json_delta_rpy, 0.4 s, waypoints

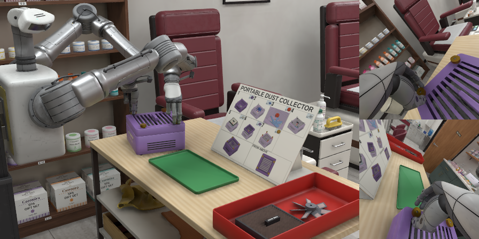R 616 -29 136, 0 1 -100, -52 -85 -1, 29, tips 15 28 134, 26 73 135, 7 74 135, -11 45 67. L 528 182 134, -1 0 -100, -43 -90 0, 18, tips 16 -34 134, 26 -67 135, 7 -68 135, -11 -45 62. Base. Camera -277 -1427 669, 52 80 -31, 84 -55 -1

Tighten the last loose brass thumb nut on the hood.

{"right": {"position": {"x": 0.3, "y": -0.2, "z": -0.2}, "rotation": {"roll": -0.8, "pitch": 0.1, "yaw": 52.5}, "grip": 0.26, "thumb": {"thumb_x": -0.1, "thumb_y": 1.6, "thumb_z": 0.2}, "index": {"index_x": 0.0, "index_y": -3.0, "index_z": 0.0}, "middle": {"middle_x": 0.0, "middle_y": -3.0, "middle_z": 0.0}, "ring": {"ring_x": 0.0, "ring_y": -2.0, "ring_z": 4.0}}, "left": {"position": {"x": 0.1, "y": 0.5, "z": 0.1}, "rotation": {"roll": -0.2, "pitch": -0.2, "yaw": -51.6}, "grip": 0.03, "thumb": {"thumb_x": 1.0, "thumb_y": -14.1, "thumb_z": -3.8}, "index": {"index_x": -0.8, "index_y": 5.0, "index_z": -1.5}, "middle": {"middle_x": 0.0, "middle_y": 5.3, "middle_z": -2.0}, "ring": {"ring_x": 0.0, "ring_y": -0.5, "ring_z": -1.1}}, "base": {"forward": 0.2, "left": 0.2, "turn_left": 0.0}}
